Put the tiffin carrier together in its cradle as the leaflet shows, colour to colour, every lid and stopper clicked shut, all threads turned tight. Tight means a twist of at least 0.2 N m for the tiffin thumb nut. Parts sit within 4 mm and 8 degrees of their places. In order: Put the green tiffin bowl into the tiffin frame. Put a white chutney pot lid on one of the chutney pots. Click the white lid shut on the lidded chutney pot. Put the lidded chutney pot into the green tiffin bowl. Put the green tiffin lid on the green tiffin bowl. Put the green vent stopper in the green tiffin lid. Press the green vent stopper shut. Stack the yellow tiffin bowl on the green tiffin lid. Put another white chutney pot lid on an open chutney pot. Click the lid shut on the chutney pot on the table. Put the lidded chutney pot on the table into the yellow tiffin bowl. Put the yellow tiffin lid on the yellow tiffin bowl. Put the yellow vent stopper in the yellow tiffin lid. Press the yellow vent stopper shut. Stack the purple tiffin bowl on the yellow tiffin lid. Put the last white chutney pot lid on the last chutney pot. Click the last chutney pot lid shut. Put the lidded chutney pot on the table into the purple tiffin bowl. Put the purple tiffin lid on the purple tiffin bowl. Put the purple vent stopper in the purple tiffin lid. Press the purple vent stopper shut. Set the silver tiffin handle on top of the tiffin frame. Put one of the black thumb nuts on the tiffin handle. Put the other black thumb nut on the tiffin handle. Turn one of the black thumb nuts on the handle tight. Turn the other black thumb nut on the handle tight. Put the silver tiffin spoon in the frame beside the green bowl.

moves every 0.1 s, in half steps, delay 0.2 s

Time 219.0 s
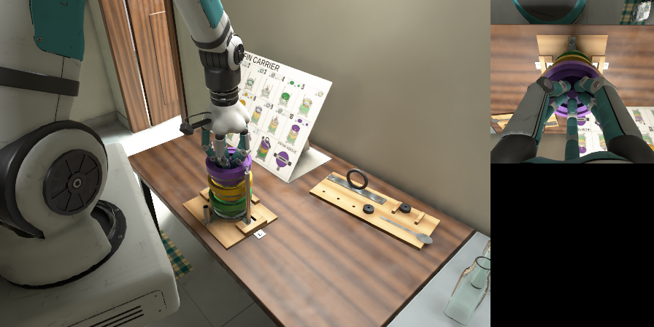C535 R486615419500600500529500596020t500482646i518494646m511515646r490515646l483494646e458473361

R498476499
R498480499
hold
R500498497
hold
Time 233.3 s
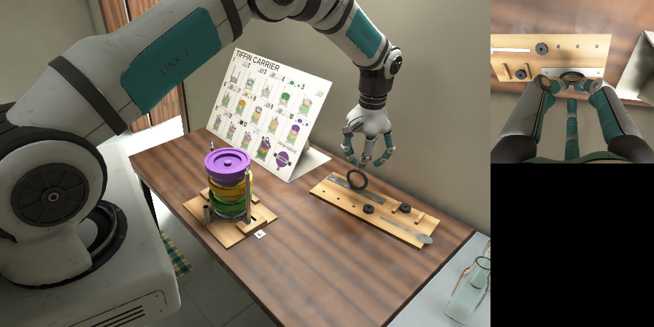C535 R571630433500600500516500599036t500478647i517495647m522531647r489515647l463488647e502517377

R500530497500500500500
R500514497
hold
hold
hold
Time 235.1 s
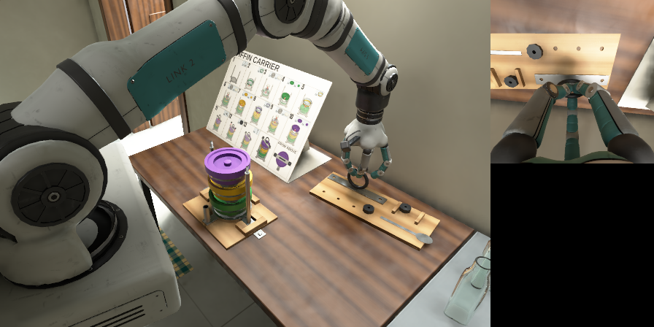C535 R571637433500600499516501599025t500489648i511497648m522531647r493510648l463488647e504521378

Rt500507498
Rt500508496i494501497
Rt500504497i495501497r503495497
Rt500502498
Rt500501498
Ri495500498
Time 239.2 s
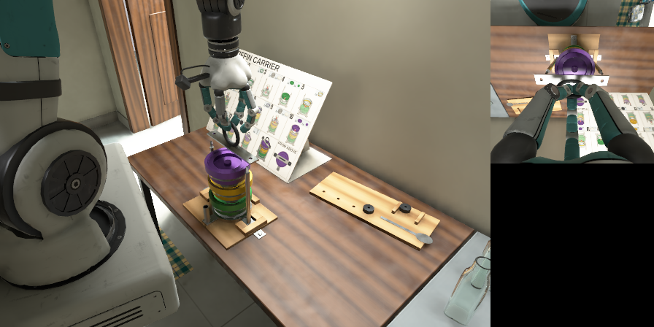C535 R486591418500600500528500596025t500490648i511498648m522531647r492510648l463488647e450467346

hold
hold
hold
hold
hold
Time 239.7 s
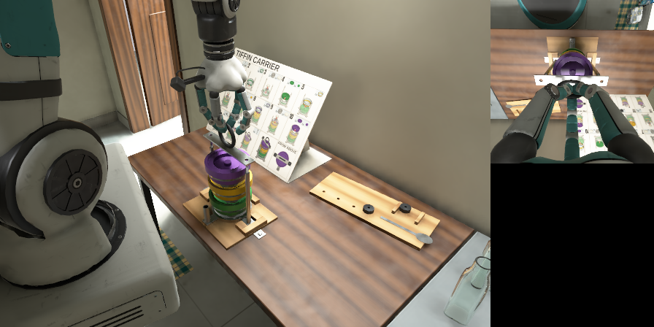C535 R485591418500600500528500596025t500490648i511498648m522531647r492510648l463488647e450467346

hold
hold
R500508497
R498520496502498501500
R498520496502496501500
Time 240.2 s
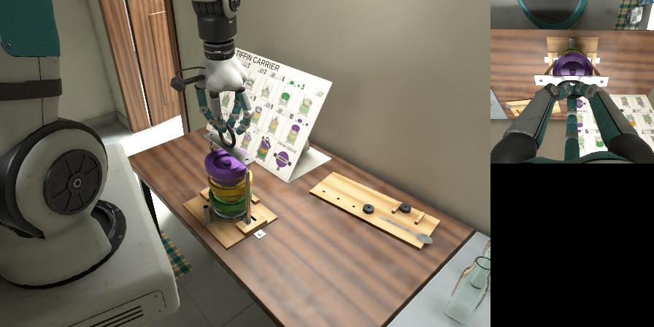C535 R485591419500600500528500596025t500490648i511498648m522531647r492510648l463488647e450467346

R500514497
R500512497
R500512497
R500512497
R500512497
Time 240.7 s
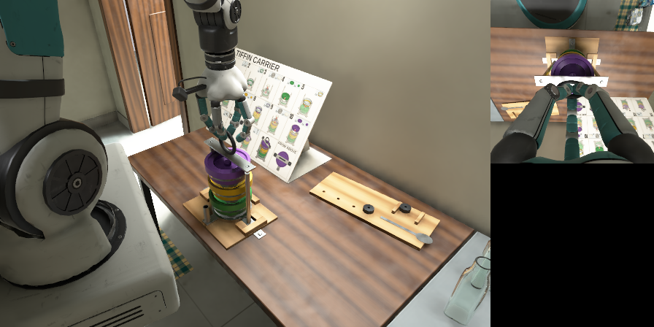C535 R485597418499600500527500596025t500490648i511498648m522531647r492510648l463488647e452468349

hold
hold
hold
Rt500498500i501499500m502502500r501499499l496498501
Rt500478506i522492507m509512503r489515505l482494503
Rt500449507i560480504m520527504r472539507l457486501
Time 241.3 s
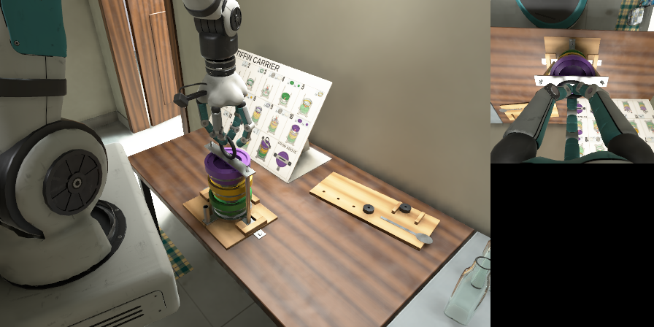C535 R485599418499600500527500596025t500489648i511497648m523532647r492510648l463488647e452468350

Rt500435502i588471489m524532501r462553502l436479488
Rt500441493i581473477m523531496r464550494l447483485
hold
Ri524492483m507510497l487496491
Ri510497491r495507497l490497492
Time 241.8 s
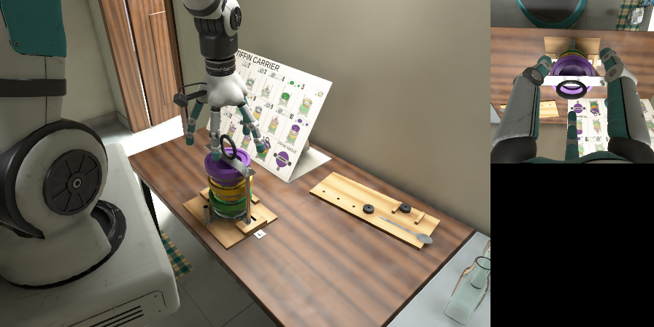C535 R485599418499600500527500596152t500415649i602467638m550569648r452566650l398467638e452468350

Rl492497493
hold
Ri501500500
R500494497t500504500i501500500m499499500r502498500l499500499
R500476497t500507500m497496500r504495500
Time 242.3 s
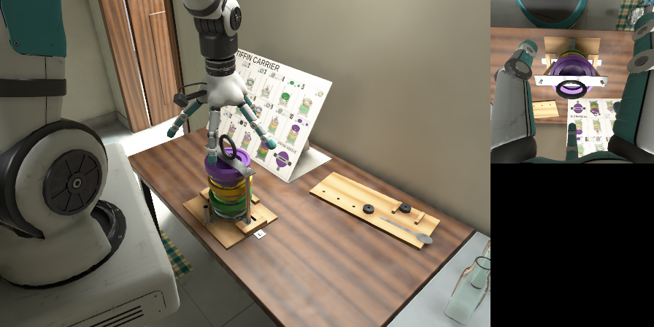C535 R485599418499600500527500596158t500410647i612464629m553572647r447573647l388463630e452468350

R504462498t500510500m495493500r505493500
R518460497t500510500m494492500r506492500
R538472495500498500500t500509500m494491500r506492500
R566492492500494500500t500507500m494491500r506491500
R590510491500490500500t500505500m494492500r506491500
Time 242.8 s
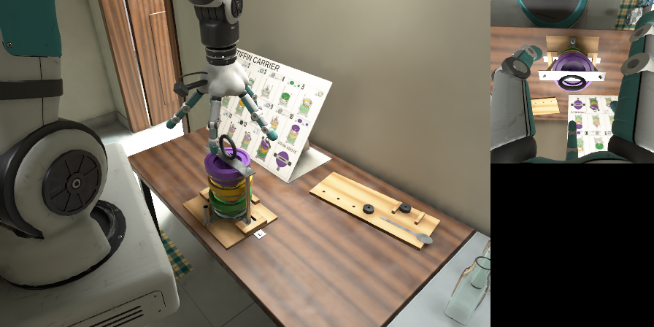C535 R489591418499600501526500597139t500423647i613463629m546563647r454563647l389464631e451467346

R603522488500488500500t500505500m493492500r506491500
R605526488500486500500t500505500m493492500r506491500
R605526488498486499500t500507500m494491500r507491500
R604526489500486497500t500508500m494491500r507491500
R603526488500484497500t500508500m494491500r507491500
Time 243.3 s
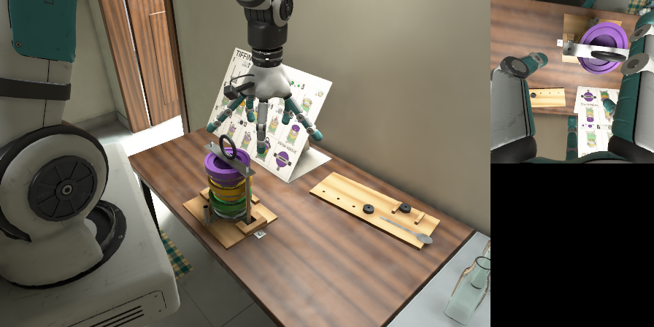C535 R516597416498600500515500599113t500432647i613464629m537551647r463550647l389464631e465472354

R603526488501482498500t500508500m493491500r507491500
R604526489501484498500t500508500m493491500r507491500
R604526487500484497500t500508500m493490500r507490500
R603528488500484497500t500508500m493490500r507490500
R601532490500484497500t500509500m493490500r507490500
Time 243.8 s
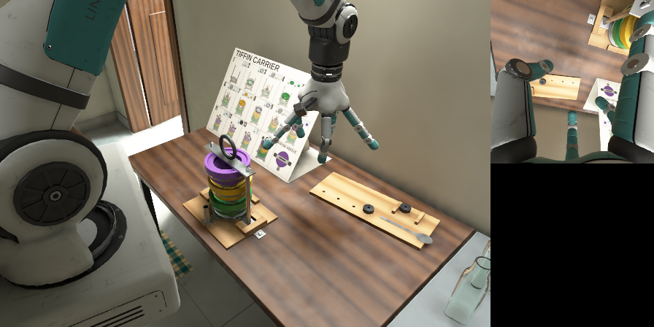C535 R545605413499600500499500600083t500444647i613464629m527538647r473537647l389464631e482482360

R594544489501486498500t500511500m493490500r507490500
R583558490501488498500t500512500m493490500r507490500
R563574492500488497500t500512499m496495499r504495499
R543580494500490497500t500511499m496495499r504495499
R521568496501494498500t500511500
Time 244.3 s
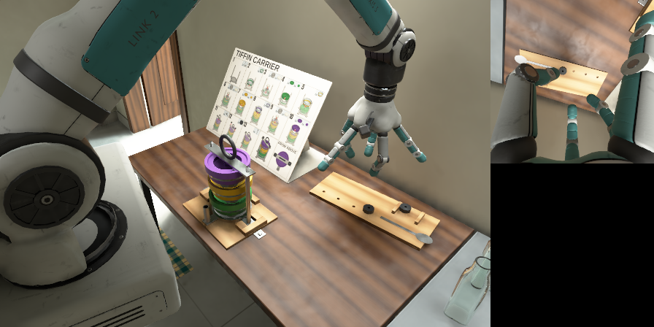C535 R569619411499600499486501599050t500460647i613464629m518524647r483524647l389464631e499499364

R505548497501496498500t500506500m500499500r500499500
R500522497t500510496i498500501m493491496r506491496l500500499
Rt500501500i499500500m499499500r500499500l498499498
R498498499t500503501i500500499
Rt500508497i500500501m497495497r504495497l498499498
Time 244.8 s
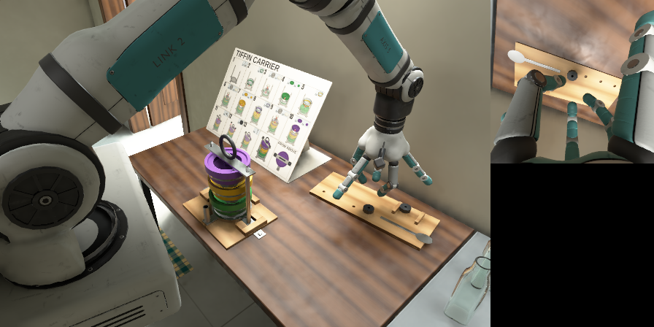C535 R572630410500600499482501598033t500473645i612464630m514519645r486519645l390464632e503506366

Rt500523487i498501502m488483489r512484489l502501502
Rt500500501i501500500m501502501r499502501l499500499
Rm505507504
hold
Rl497499497
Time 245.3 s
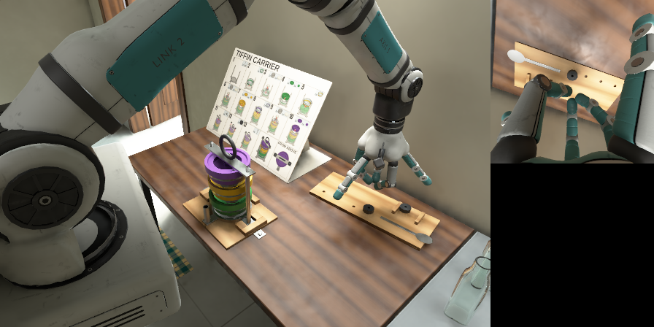C535 R572631411500600499482501598023t500480644i613464630m511516644r489515644l389464631e503506366

hold
Rt500499500
hold
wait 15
R498516496
R498538496
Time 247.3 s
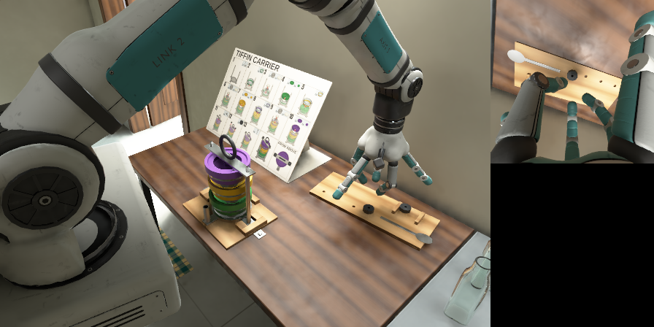C535 R572631411500600500482500598035t500474647i613464629m515521646r485520646l389464631e503506366

R500560497
R500570497
R500564497
R497546497
R497522497
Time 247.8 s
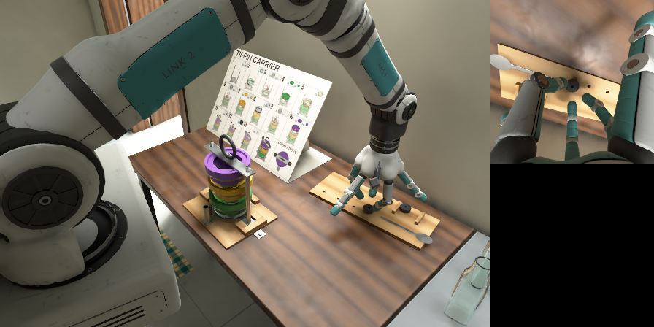C535 R572646410499600499482501598035t500474647i613464629m515521646r485520646l389464631e508516369

hold
hold
Rt500502500m499499500r501499500l499499498
Rt500505500m497496500r503496500
Rt500509500m495493500r505493500
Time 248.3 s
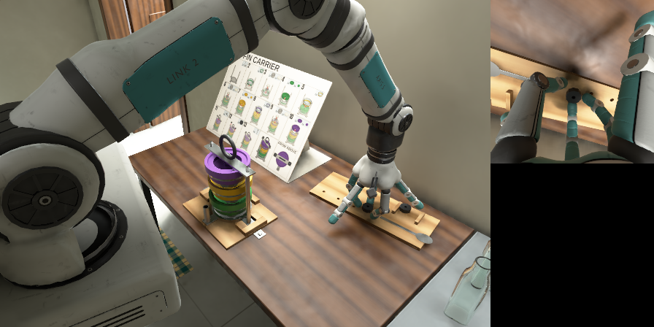C535 R572649410500600499482501598035t500474647i613464629m515521646r485521646l389464631e508518369

Rt500510500m494491500r506491500
Rt500505500m497496500r503496500
Rt500502499m499499499r501498499l496499496
R500500497t500506496i498500501m497496496r504496496l497500498
Rt500510494i495501504m494493494r506493494l501501501
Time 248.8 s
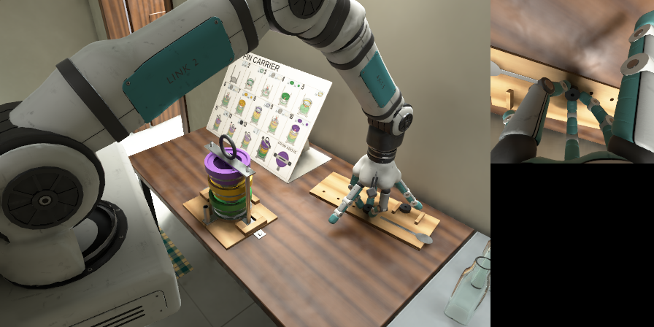C535 R572649410500600499482500598023t500481648i613464629m512516648r488516648l391464633e508518369

Rt500511493i494502505m494492494r507492494l504502503
Rt500510494i494502505m494492495r506492495l507502505
Ri494502505l506502505
Ri494502505l506502504
Ri494502504l506502504
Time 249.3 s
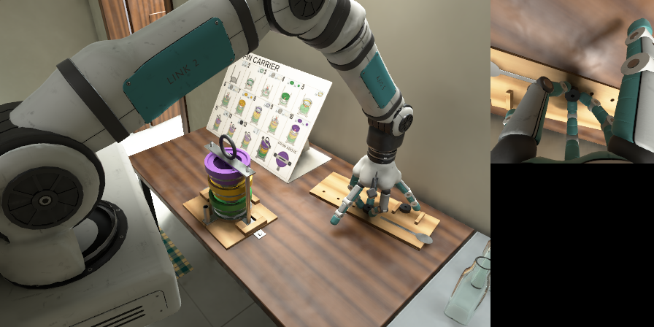C535 R572649410500600499482501598021t500483646i606466635m511516646r489515646l396466637e508518369

R498494499i494502504
R498478499i494502504l507502504
R498458499i493502504m494493496
R500430497i494502504l506502504
R498408496l505502503
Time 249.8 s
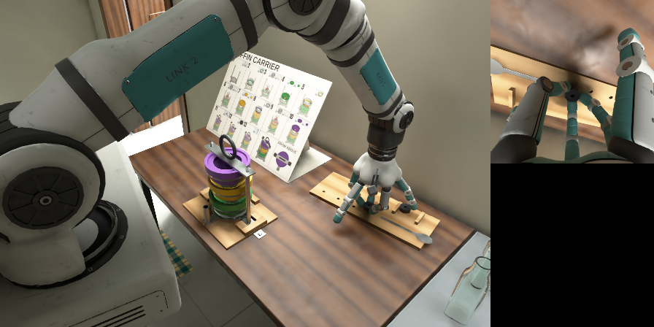C535 R572643410500600499482501598021t500483646i596469642m511516646r489515646l405469642e507515369

R494396498500498500500t500509495i496501502
R486396501i499501500l501500500
R467400506500498500500
R446410510500496500500i499501500l501500500
R425430516i497501501l502501501
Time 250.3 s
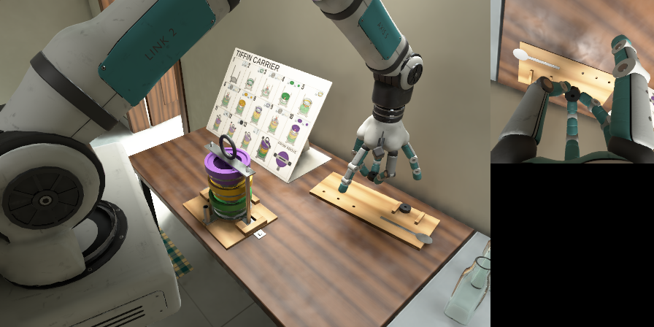C535 R568619411500600500481500598021t500483646i592470644m511516646r489515646l409470644e498498364

R411448518500498503500
R404464520500496503500
R400472521
R397476522500498500500
R398474520500498500500
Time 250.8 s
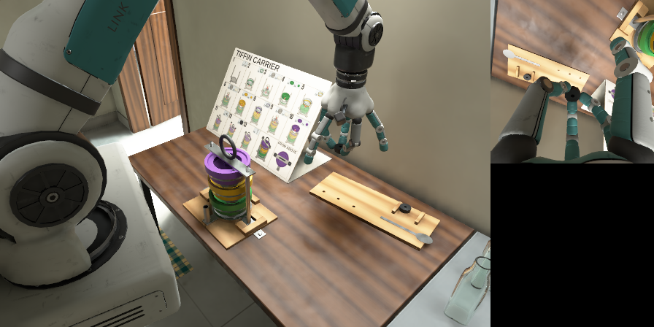C535 R542605418500600500478500598021t500483646i589471645m511516646r489515646l411471645e482483362

R398474520499496502500
R398476520500496503500
R398476520
R398476520502498501500
R397474522500496500500
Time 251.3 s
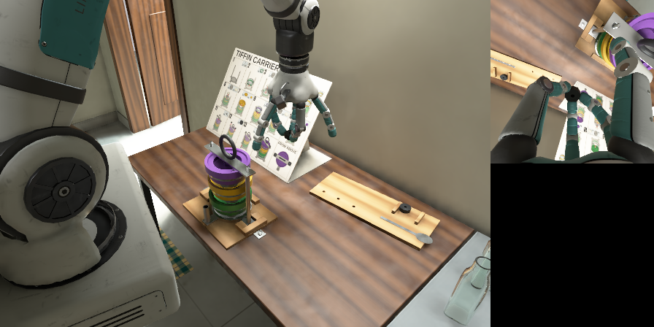C535 R517599423500600500476500597021t500483646i589471645m511516646r489515646l411471645e466475359

R397474522
R398476520500498503500
R400480519500498503500
R407484519
R416492517500498500500
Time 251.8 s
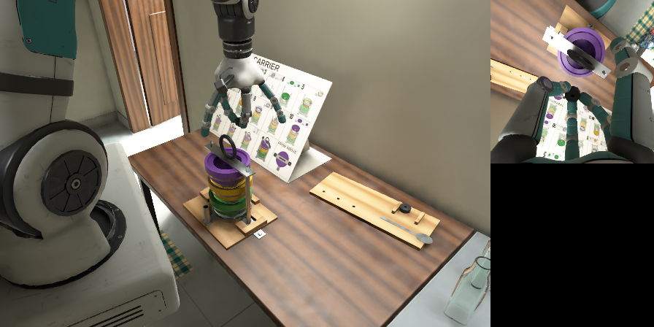C535 R486593430500600500473501596021t500483646i589471645m511516646r489515646l411471645e454470355

R441514512
R468536505
R490546500
R498542499
R500526497
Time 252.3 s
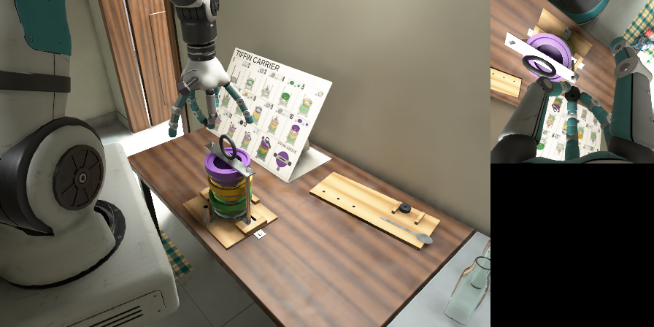C535 R476600433501600499473501596021t500483646i589471645m511516646r489515646l411471645e451471359

hold
R500498497
hold
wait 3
R500512497
R501524498
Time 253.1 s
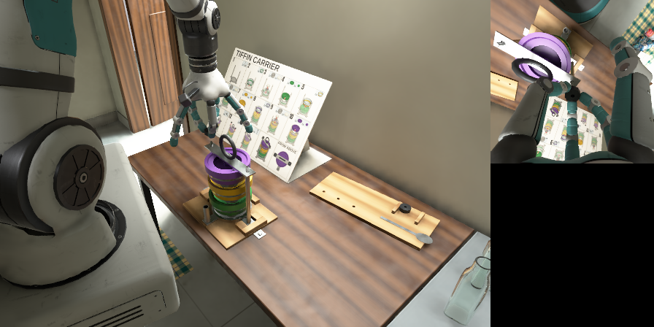C535 R476602433500600499472501596021t500483646i589471645m511516646r489515646l411471645e451472361

R501524498
R500516497
R498514496
R500512497
R500508497
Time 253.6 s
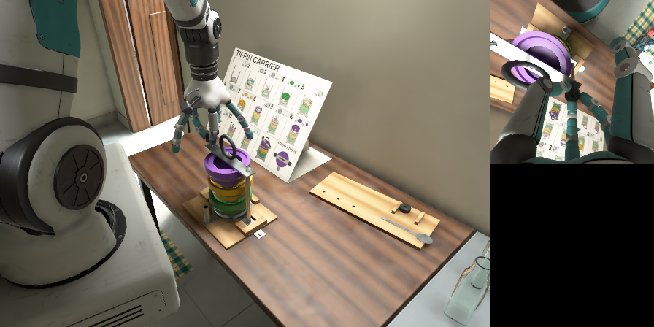C535 R476608433500600499472501596021t500483646i589471645m511516646r489515646l411471645e453474364

hold
hold
R500500497502530501500
R500500497502562501500
R500500497500574500500
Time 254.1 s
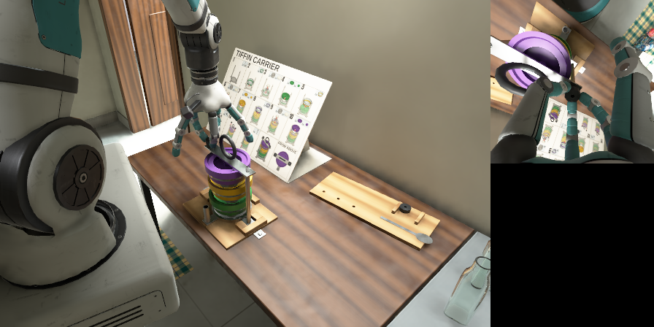C535 R476609433500600500481500598021t500482646i589471645m511515646r489515646l411471645e453474365

R500500497500570500500
R500500497500544500500
hold
hold
hold
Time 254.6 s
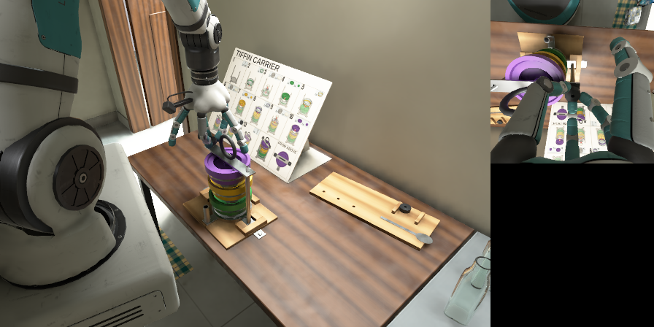C535 R476609433500600500527500596021t500482646i589471645m512515646r489515646l411471645e453474365

Rt500504498m496497498r503496498
Rt500499500m500499500r500499500
Rm500501500r500501500
Rm500501500r499501500
Rt500499500m500501500
Rm501501500r499501500
Rt500495500i502499499m503504500r497504500l498499499
Rt500495500i511496494m503505500l488496493
Rt500495500i516495491m502504500l485495491
Rm501502500l485495491
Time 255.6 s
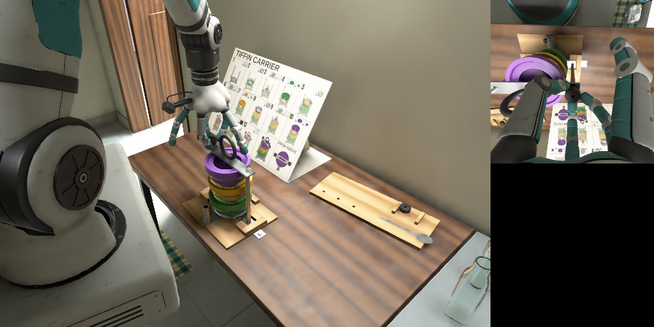C535 R476609433500600500527500596033t500476646i594469642m515520646r486520646l405469642e453474365

Ri512496491r499501500l488496491
Ri509497492l491497492
R498488499i508497493l493498494
R498472499
R500452497
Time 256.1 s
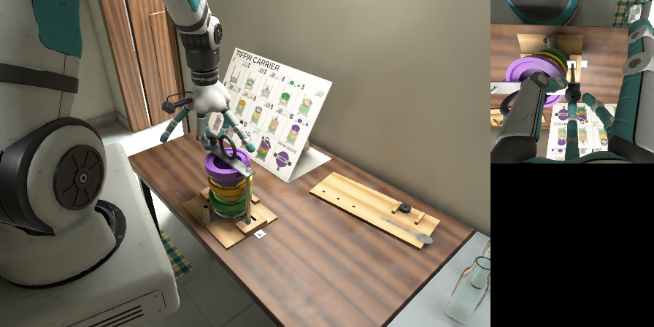C535 R476608433500600500527500596036t500474646i611464630m515521646r485521646l388464630e453474364

R500436497
R500434497
R500444497
R498464499
hold
